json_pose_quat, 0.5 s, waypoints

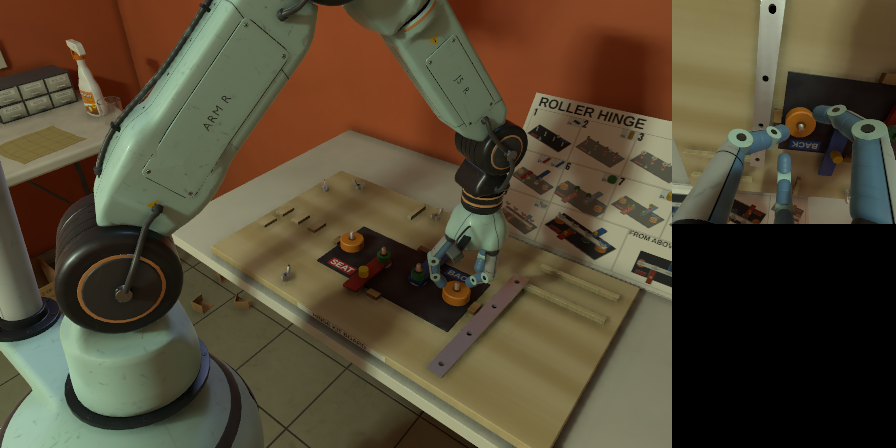R 420 -212 94, 0 -1 -100, 42 91 -1, 45, tips 0 -1 143, 39 22 146, -39 23 147. Base. Camera -188 -453 650, 62 54 -57, 64 -77 -4
{"arm": {"position": [0.420, -0.212, 0.094], "rotation": [0.001, 0.214, 0.977, -0.004], "gripper": 0.045, "thumb": [0.000, -0.001, 0.143], "index": [0.039, 0.022, 0.146], "middle": [-0.039, 0.023, 0.147]}, "base": [0.000, 0.000, 0.000]}

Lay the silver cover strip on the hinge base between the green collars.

{"arm": {"position": [0.419, -0.223, 0.101], "rotation": [0.004, 0.193, 0.981, 0.000], "gripper": 0.047, "thumb": [0.000, -0.032, 0.146], "index": [0.029, 0.017, 0.146], "middle": [-0.029, 0.017, 0.147]}, "base": [0.000, 0.000, 0.001]}
